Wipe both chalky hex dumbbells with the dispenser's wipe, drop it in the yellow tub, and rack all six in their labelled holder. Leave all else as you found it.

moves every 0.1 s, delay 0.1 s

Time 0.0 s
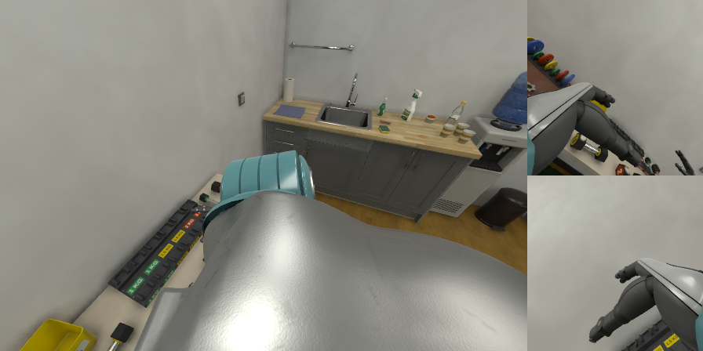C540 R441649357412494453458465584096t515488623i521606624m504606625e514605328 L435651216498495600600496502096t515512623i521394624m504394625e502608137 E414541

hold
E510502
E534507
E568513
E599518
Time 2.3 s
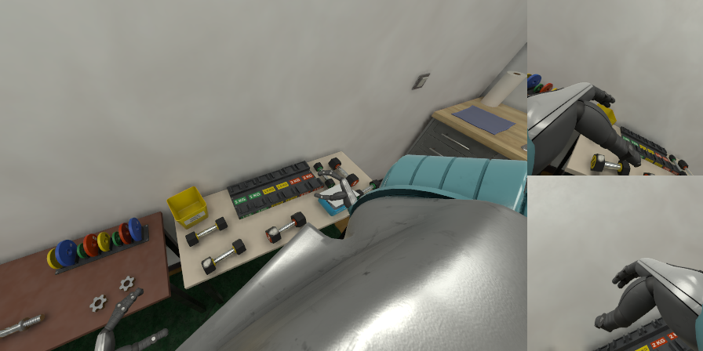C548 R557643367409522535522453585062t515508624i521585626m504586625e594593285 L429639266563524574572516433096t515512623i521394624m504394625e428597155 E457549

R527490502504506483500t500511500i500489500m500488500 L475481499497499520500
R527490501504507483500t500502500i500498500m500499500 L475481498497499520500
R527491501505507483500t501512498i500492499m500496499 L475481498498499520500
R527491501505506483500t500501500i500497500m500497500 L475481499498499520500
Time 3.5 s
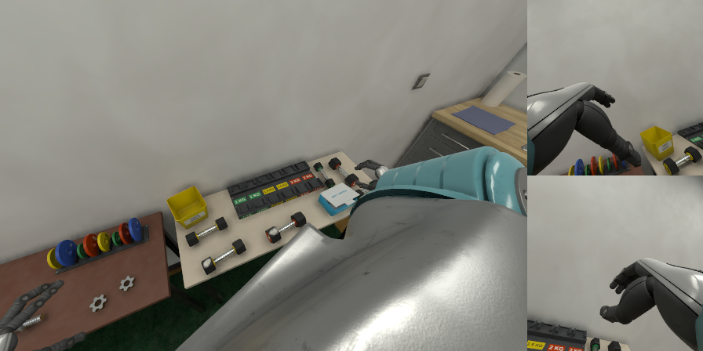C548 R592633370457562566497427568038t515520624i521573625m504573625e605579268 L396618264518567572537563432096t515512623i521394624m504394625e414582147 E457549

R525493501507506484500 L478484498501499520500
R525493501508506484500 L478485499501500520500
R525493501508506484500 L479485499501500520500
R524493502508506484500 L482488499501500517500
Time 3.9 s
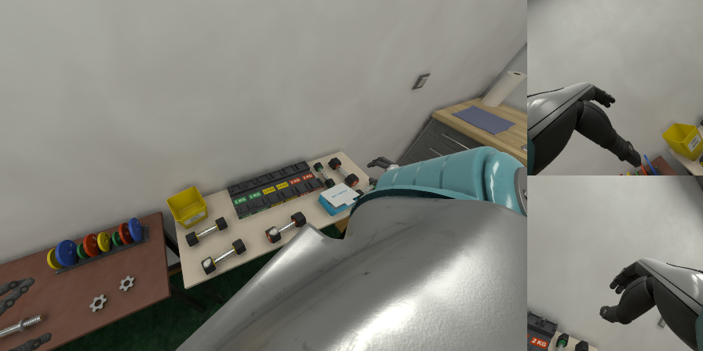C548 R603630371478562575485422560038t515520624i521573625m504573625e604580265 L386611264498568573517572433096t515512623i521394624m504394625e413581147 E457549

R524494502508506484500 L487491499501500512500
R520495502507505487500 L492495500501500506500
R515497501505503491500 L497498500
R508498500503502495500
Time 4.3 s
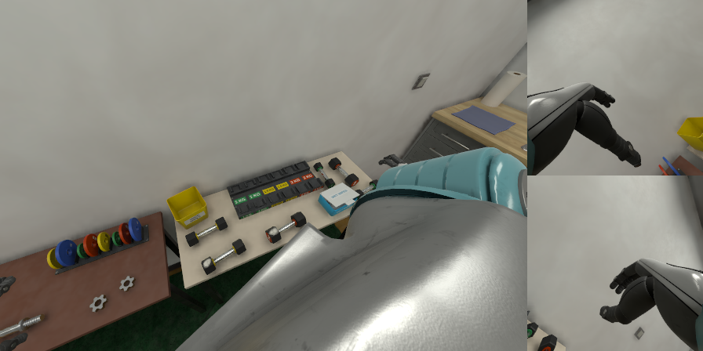C548 R612628371494557582473420554038t515520624i521573625m504573625e602583264 L382609263490567574509574434096t515512623i521394624m504394625e413581147 E457549

hold
hold
hold
R500501501 L500501500
R500504501e500504501 L500504500e500504500
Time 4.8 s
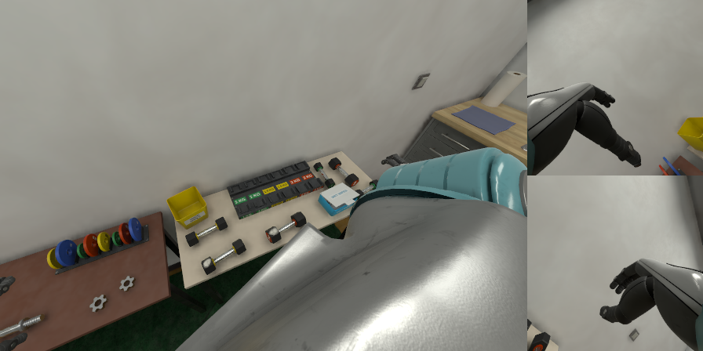C548 R613627371496556583473420553038t515520624i521573625m504573625e602583264 L382609263490567574509575434096t515512623i521394624m504394625e413581147 E457549

R500509500e500509500 L500509500e499508500
R500514500e500513500 L500513500e498512499
R500517500e500517500 L500517500e498515499
R500521500e499521500 L500521500e498519500
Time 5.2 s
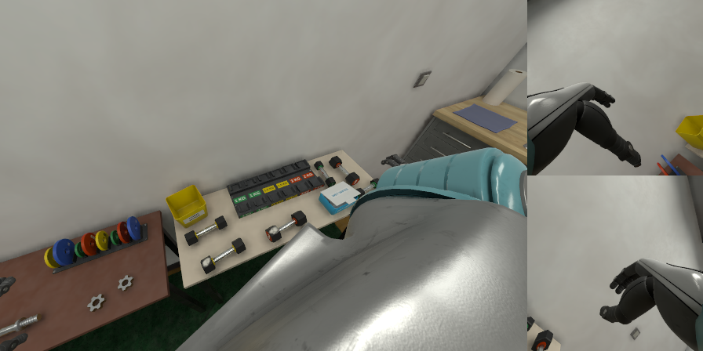C548 R613628371496556583473420553038t515520624i521573625m504573625e602583264 L383609263490567574509574434096t515512623i521394624m504394625e413581147 E457549

R500525500e498524501 L500525500e499522500
R500527500e498525502 L500527500e500523501
R500526500e499523502 L500526500e500523501
R500523500e500522501 L500523500e499521500
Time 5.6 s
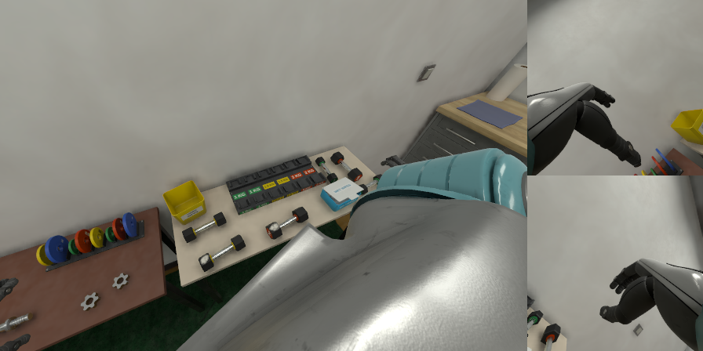C548 R613629371496556583473420553038t515520624i521573625m504573625e602584264 L383610263490567574509574434096t515512623i521394624m504394625e413581147 E457549

R500523500e499522500 L500523500e499521500
R500521500e499521500 L500521500e499520500
R500521500e499521500 L500521500e499520500
R500520500e500520500 L500520500e499520500
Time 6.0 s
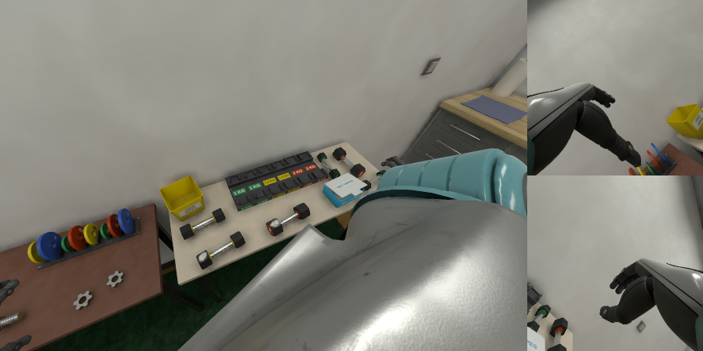C548 R614629371496556583473420553038t515520624i521573625m504573625e602584264 L383610262490567574509575434096t515512623i521394624m504394625e413581146 E457549

R500522500e499521500 L500522500e499521500
R500521500e499521500 L500521500e499520500
R500522500e499521501 L500523500e499520500
R500521500e499521501 L500522500e499520500
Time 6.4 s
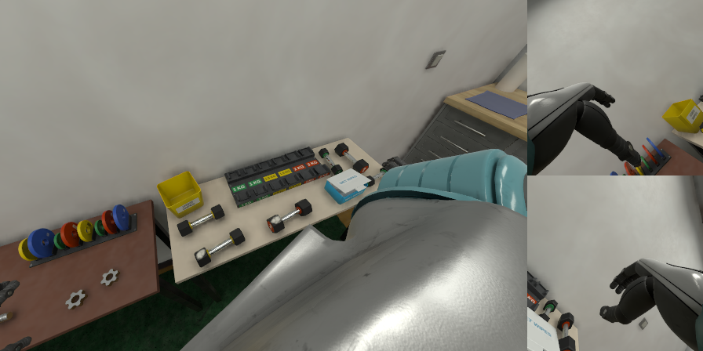C548 R614629370496556583473420553038t515520624i521573625m504573625e602584264 L384611262490567574509575434096t515512623i521394624m504394625e413580146 E457549

R500521500e499520500 L500521500e499520500
R500521500e499521500 L500521500e499520500
R500521500e499521500 L500521500e499520500
R500522500e499521501 L500521500e499520500
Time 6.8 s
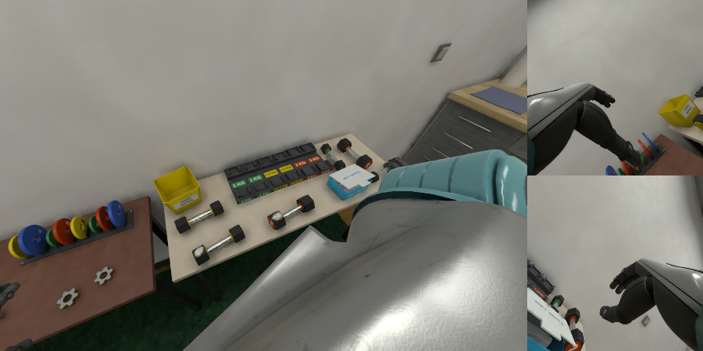C548 R615629369496556583473420553038t515520624i521573625m504573625e602584263 L385611261490567574509574434096t515512623i521394624m504394625e414580145 E457549

R500522500e499521501 L500522500e499520500
R500522500e498521501 L500522500e499521500
R500521500e498521501 L500521500e499521500
R500521500e498521501 L500522500e499521500
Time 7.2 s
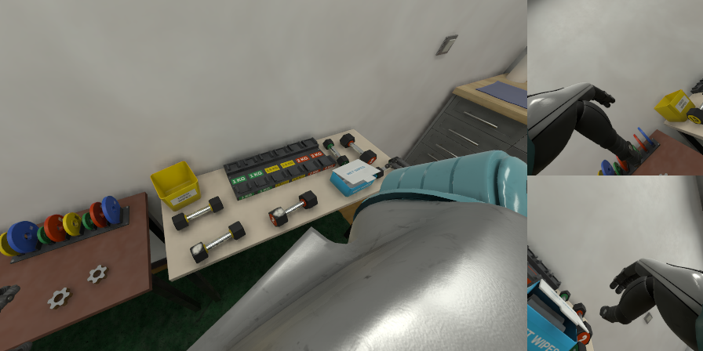C548 R616629368496556583473420553038t515520624i521573625m504573625e603583263 L386610260490567574509574434096t515512623i521394624m504394625e415579144 E457549

R500522500e498521501 L500522500e499521500
R500522500e498521501 L500522500e499521500
R500522500e498521502 L500522500e499521500
R500522500e498521502 L500522500e499521500
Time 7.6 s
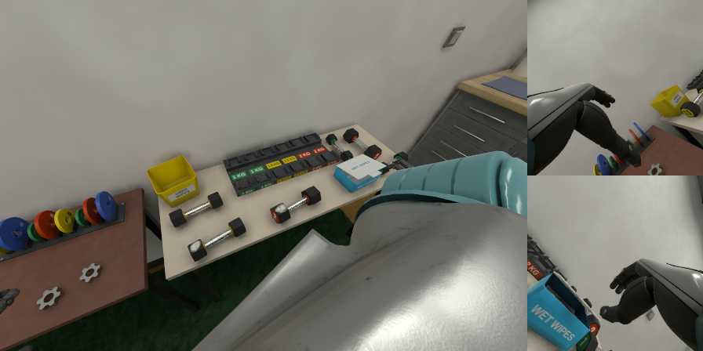C548 R618629366496556583473420553038t515520624i521573625m504573625e603583262 L387610258490567574509574434096t515512623i521394624m504394625e416578142 E457549

R500520500e498520501 L500520500e499520500
R500517500e499518499 L500516500e498517499
R500512500e499514499 L500511500e497512499
R500507500e499508499 L500507500e498507499
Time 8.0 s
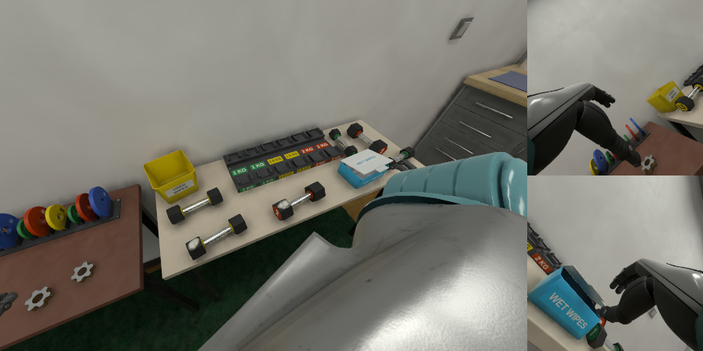C548 R619627365496556583473420553038t515520624i521573625m504573625e604581260 L389608257490567574509574434096t515512623i521394624m504394625e416576140 E457549

Re499503500
hold
L500500500
hold
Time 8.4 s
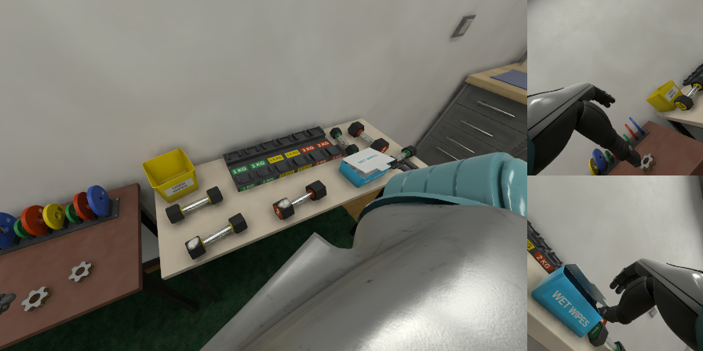C548 R619627365496556583473420553038t515520624i521573625m504573625e604582260 L389608257490567574509575434096t515512623i521394624m504394625e416576140 E457549

hold
R496502509
R491502518
R488503523500499500500
R488502522
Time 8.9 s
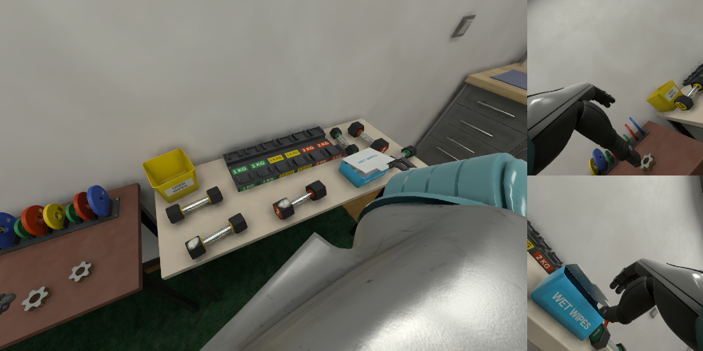C548 R617628369496556583473420553038t515520624i521573625m504573625e604583264 L389608256490567574509574434096t515512623i521394624m504394625e416576140 E457549

R489499521499500499500
R490494520
R491483516498500499500
R493472514497500499500
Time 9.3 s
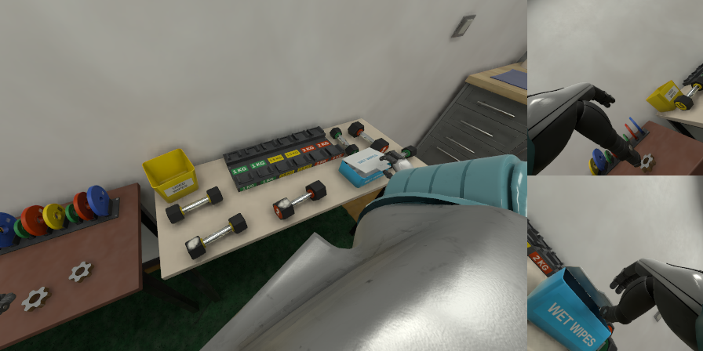C548 R612626378496557582472421554038t515520624i521573625m504573625e604583268 L389608256490567574509574434096t515512623i521394624m504394625e416576140 E457549

R491462517496500498500
R488458523495500497500
R483460531494499497500
R480465537494500497500
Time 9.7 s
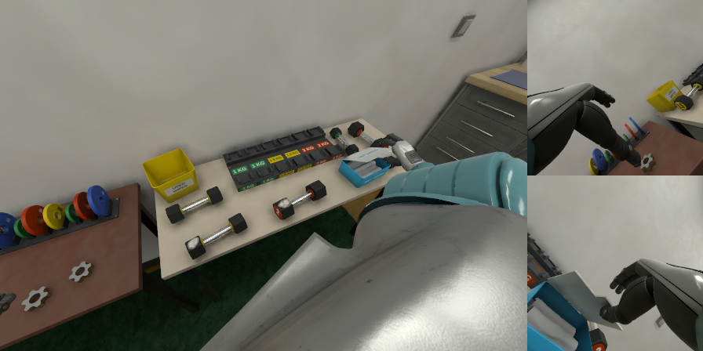C548 R609613385498562579470425558039t515520624i521573625m504573625e609576268 L389608257490567574509575434096t515512623i521394624m504394625e416576140 E457549

R479473541495500497500t500501501
R479480541495500497500
R481485537496500498500
R485486529497500498500
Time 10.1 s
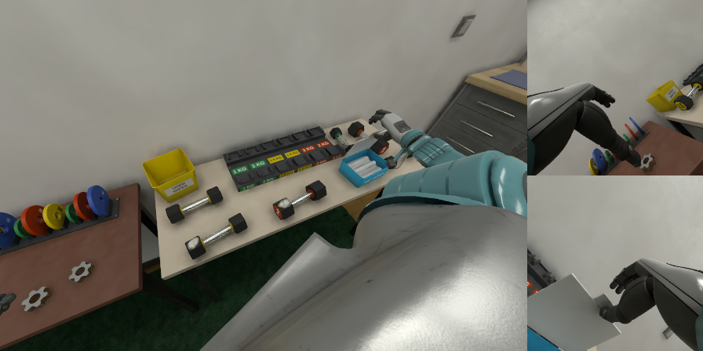C548 R601602401500568573466431564039t515520625i521573625m504573625e613568282 L389608257490567574509575434096t515512623i521394624m504394625e416576140 E457549

R493482513
R500479497t500504499i500497500m500497500
R501490480500502497500t500506499i500498500m500499500
R499507469500503494500t501513497i500493499m500497499
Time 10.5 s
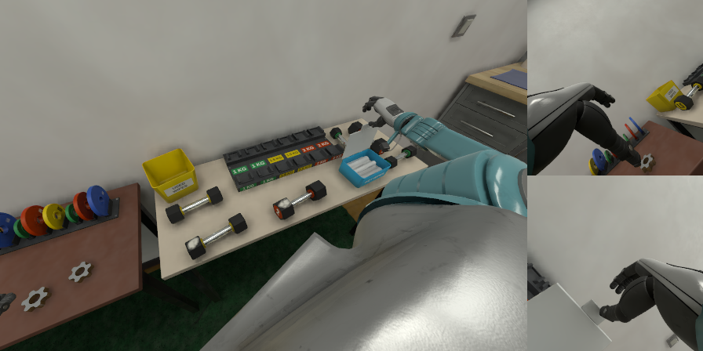C548 R597594406502570571465434566035t515522625i521572625m504572625e615562285 L389608256490567574509574434096t515512623i521394624m504394625e416576140 E457549

R499522464497503489500t500501500i500498500m500498500
R501531465494503487500t500504499i500496499
R504535474490504486500t499494501i500502500
R506536485487503487500
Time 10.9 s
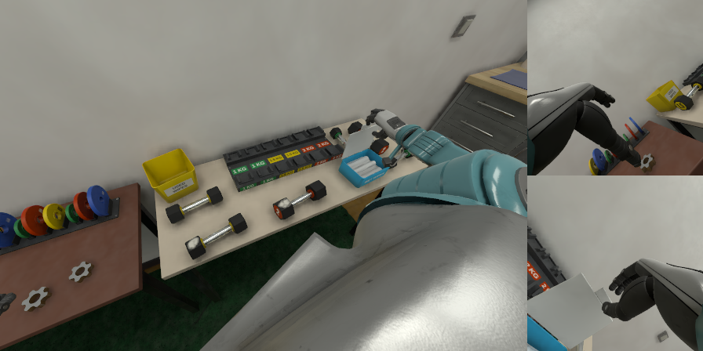C548 R598604392516573566459444572026t516528624i521568625m504570625e614567274 L389608257490567574509574434096t515512623i521394624m504394625e416576140 E457549

R508535495484503488500i500502501
R510533501483503488500
R510532505483502489500e502486531
R510531508484502490500e498492533
